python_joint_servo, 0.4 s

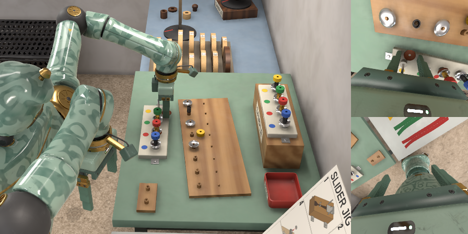R joints 147 8 -86 107 163 -106 132, 348 32 231, 0 0 -100, 0 -100 0, 110. L joints 68 121 -68 112 128 -84 35, 301 586 33, -1 0 -100, 31 -95 0, 43. Torso joints 158. Base. Camera 746 -656 1014, -25 75 -61, 95 32 1
right.servo_j([2.572, 0.141, -1.505, 1.864, 2.852, -1.845, 2.312])
right.gripper.move(0.110)
left.servo_j([1.181, 2.107, -1.180, 1.954, 2.233, -1.469, 0.612])
left.gripper.move(0.043)
torso.move(0.158)
base.move(0.000, 0.000, 0.000)

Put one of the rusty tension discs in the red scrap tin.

left.servo_j([1.183, 2.105, -1.188, 1.956, 2.223, -1.457, 0.610])
